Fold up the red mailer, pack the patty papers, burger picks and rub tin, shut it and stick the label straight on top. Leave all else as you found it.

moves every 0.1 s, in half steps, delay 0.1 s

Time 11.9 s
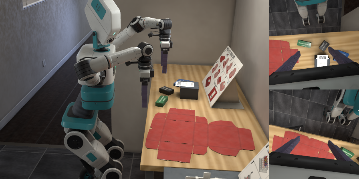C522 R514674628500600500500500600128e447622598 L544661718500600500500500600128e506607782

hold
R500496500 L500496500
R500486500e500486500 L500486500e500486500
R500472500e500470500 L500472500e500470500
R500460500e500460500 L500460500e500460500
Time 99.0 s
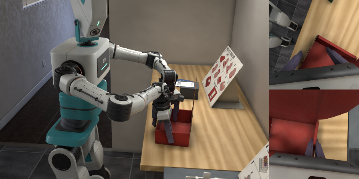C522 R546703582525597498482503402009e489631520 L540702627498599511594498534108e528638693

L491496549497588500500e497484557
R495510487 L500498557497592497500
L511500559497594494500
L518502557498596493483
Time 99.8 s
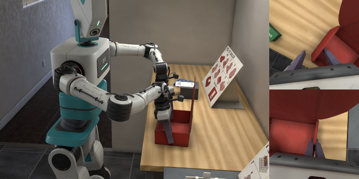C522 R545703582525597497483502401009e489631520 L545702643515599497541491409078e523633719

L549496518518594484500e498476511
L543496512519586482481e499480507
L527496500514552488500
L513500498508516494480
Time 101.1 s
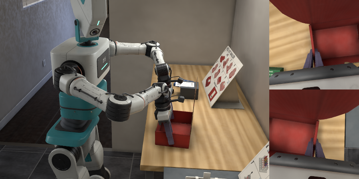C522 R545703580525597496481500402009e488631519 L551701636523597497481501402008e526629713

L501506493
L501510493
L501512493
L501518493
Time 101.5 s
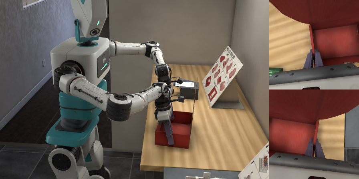C522 R545703580525597495481500402009e489631519 L551702636523597496480501402009e525630713

L501522493
hold
L500516494497498500507
hold
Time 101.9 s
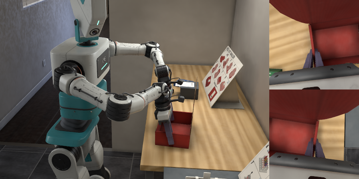C522 R545703579525597495481500402009e489631519 L551703636523597496480501402010e525631713

hold
R497510506501498501517 L498510493499500501516
hold
hold
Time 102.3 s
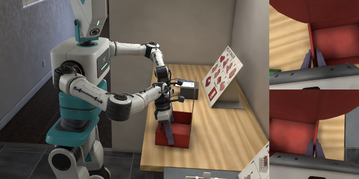C522 R545703579525597495481500402009e489631519 L551705635523597495480500402026e526632712

hold
R500504503500498500500
hold
R500492500 L503494500
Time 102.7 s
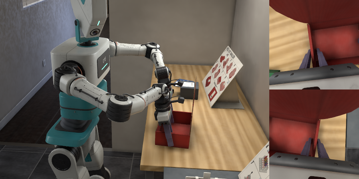C522 R545705580524597495482500402026e489632520 L551705635523597495481500402026e525632713

R499464499500502500500 L517464499
R494440497500506500500 L528438499
R496456499 L521454498
R499486499 L507486498
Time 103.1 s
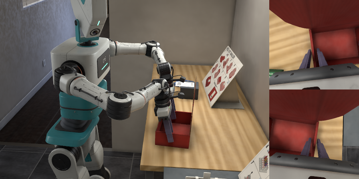C522 R544696580524597495480500402026e489628519 L555696635523597495481499402026e526627712

hold
hold
R500466500501500501503e500474497 L500466500501502499503
R499438499499500501500e503462500 L501438501504504498500
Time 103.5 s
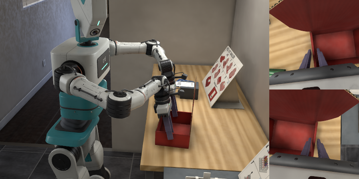C522 R544695580524597495480500402026e489625519 L555695635523597495481500402026e526626712

R495450485486500503500 L503452514515502495500
R493482472473500505500 L507484525527500495500
R498510479479500505500 L505512518520500496500
R500526492 L502528507
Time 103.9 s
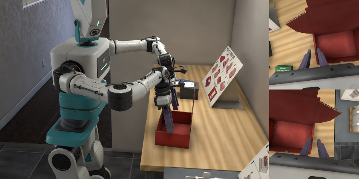C522 R543687576521596483480488403029e491621522 L556687638526596507479513403029e527621707

R499532499 L500530503501500499500
R499530499 L499530501
R499532499 L499532501
hold
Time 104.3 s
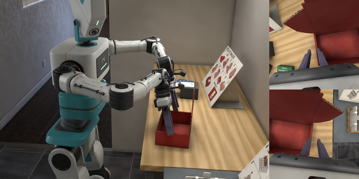C522 R544689576523596483480487403028e491622522 L556689638529596507480514403028e527623707

hold
hold
R498504496499500504512 L500504503504500504512
R498482496500506503521e501500499 L499482504502494504521e500482497
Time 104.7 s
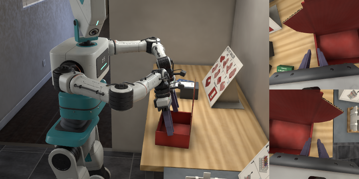C522 R544689576522596483480487403028e491622522 L556689638528596507480514403028e527623707

R496474499510536495500e496488496 L497474503489464501500e499486507
R489476501521570489529 L492474506476430497520e495498520
R489484501525584488500 L489484506470414497500e494506524
R492490500525588488516 L493488505470412500509
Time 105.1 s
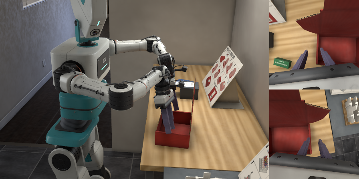C522 R542685575521597486447499415058e489621520 L555685639526596506515502401057e527621710

R493488499526588489500 L493488505472412501500
R490488499527588492509 L490488505472412501509
R489488498525588493500 L492488506472412504500
R490490499525588493508 L492490506473412505508
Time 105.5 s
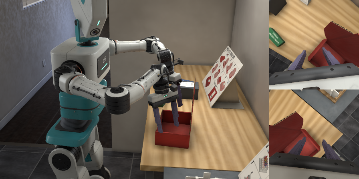C522 R540682575520598492407517468075e487624517 L553682640523597500573483434075e525624714

R490492499524588495500 L490492508475412504500e494506516
R489492498522590496507 L490492508476412505507e494502516
R489492498521590498500e493500493 L492494509479410505500e496502510
R490494496518590498506e496500496 L492496509482410505506
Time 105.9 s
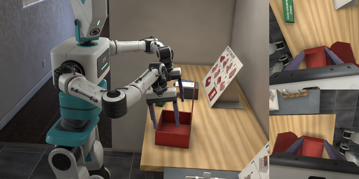C522 R538680575520598496409520537090e484625514 L551680642521598496598479498090e524625718

R490496493517592499500e496504496 L493496507483410506500
R488498495517592499507e496506496 L492496509482408508507
R488498495517590499500e494508495 L492496509482408505500
R488496495517590499507e494504495 L491496510485410505507
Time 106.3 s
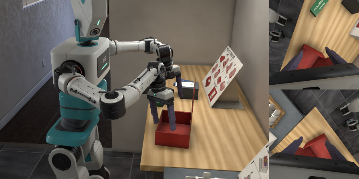C522 R535679574518598496455512589103e483626513 L550679644519598496576488563103e523626719

R488496495515592498500 L491496510483410506500
R488496495515586498500 L492498509485414505500
R494498497508552500500 L495500506492446503500
R499500499503518500500
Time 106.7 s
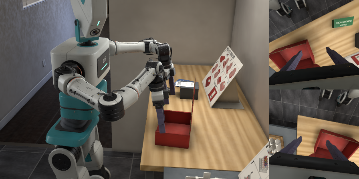C522 R533678572517598497517500599110e482627512 L548678646518598497523499597110e523628720

L500500500
hold
hold
hold
L513500542501488499500
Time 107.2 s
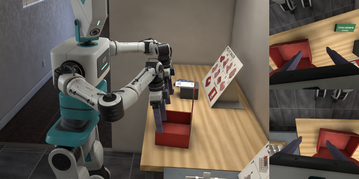C522 R533678572517598497520500598110e482627512 L548678646517598497521499598110e523628720

L526500584503474500500
L530500601503468500500
L530500601504470498500
L530498598504470498500
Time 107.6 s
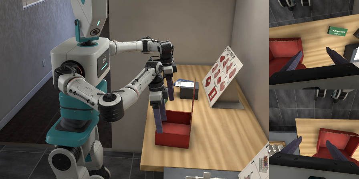C522 R533678573517598497520500598110e482627512 L553678663518598502502497600110e516628732

L530498598506470497500
L531500599506468497500e464490546
L531500599506468497500
L530498598504470496500
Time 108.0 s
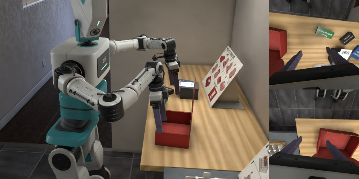C522 R533678572517598497520500598110e482627512 L560678685518598510479495598110e508627742

L530498598504470496500
L531498599505470494500
L531500599505470494500
L530500598504470493500
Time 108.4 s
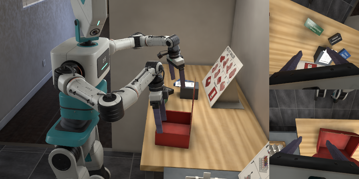C522 R533678572517598497520500598110e482627512 L567677707519597517457493590110e502626748

L530500598504470493500
L529498599505470491500
L529498599505470491500e482494514
L530502598505472491500e485494511
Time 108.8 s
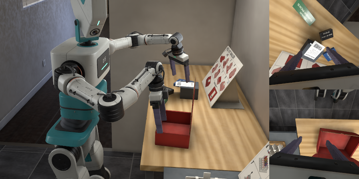C522 R533678572517598497520500598110e482627512 L573677728519595524437493577110e497626752

L529506599505472491508e490494508
L524514598505470488500
L519522598505470488518
L514532597505472488500
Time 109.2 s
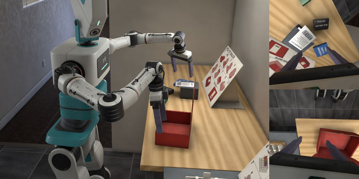C522 R533678572517598497520500598110e482627512 L579679750519593531421496561110e495626754

L512534587505474488500
L507522552504484493500
L501508517
hold
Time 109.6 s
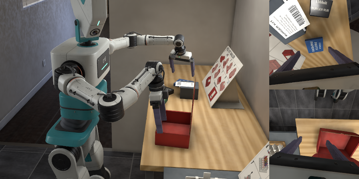C522 R533678573517598497520500598110e482627512 L581685765519591536412500548128e494627754

hold
hold
hold
L515532528
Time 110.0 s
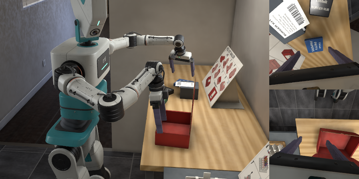C522 R533678572517598497520500598110e482627512 L581685765520591537412500548128e493627754

L528562553499498499500
L522570544
L509560522500500500500
L505554507
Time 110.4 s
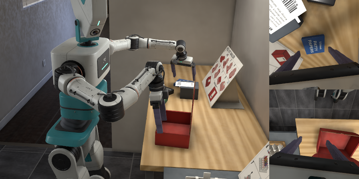C522 R533678573517598496520500598110e482627512 L585698774519591536412500547128e497631752

L504550504
L502534504
hold
hold
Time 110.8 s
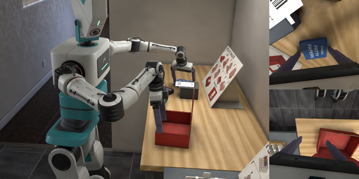C522 R533678573517598497520500598110e482627512 L585706774519591536412500547128e498634751

L500498500500500500465
hold
hold
hold
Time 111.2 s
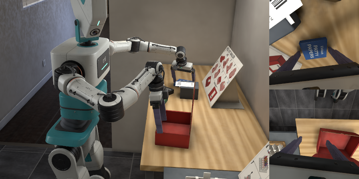C522 R533678572517598497520500598110e482627512 L585705775519591536412500547105e498634751

hold
hold
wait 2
R491500454 L500454500
R482500405 L499406499500502500500
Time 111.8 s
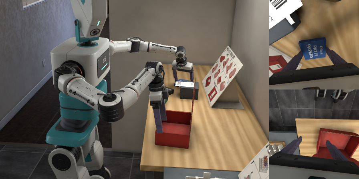C522 R533678572517598497520500598110e479627510 L585705774519591536412500547102e497633751

R476500384501500501500 L489384498499508501500e482458516
R478500393 L480396492499514501500
R489500438 L473432462497518503500
R496500480 L470466421496520504500
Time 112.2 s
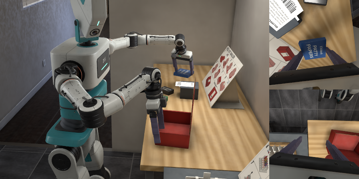C522 R528678549517599497520499598110e463627500 L582682773522592534416500554102e492626755

L470486399499522504500
L471494392499522504500
L470496391496520504500
L468496392496520504500
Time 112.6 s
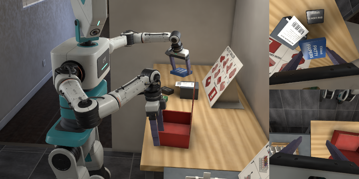C522 R528678548517599497520500598110e463627500 L576678751525592529426498567102e489625757

L470496394497522503500
L471496392496522502500
L470496391496520502500e517498491
L470496391497520503500e528496485
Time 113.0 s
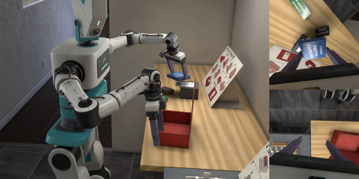C522 R528678548516599497520500598110e463627500 L569677728528593523438499578102e491625756

Re499496499 L471496392497522503500
L473496394499522501500
L470494394499520501500
L470496394497520500500
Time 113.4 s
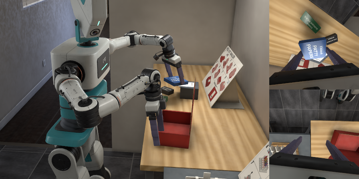C522 R528678548517599497520500598110e463626500 L562676704530594518451499587102e499626751

L470494394497522500500
L470494394499522501500
L471494395499522501500
L471494395499520499500e550498445
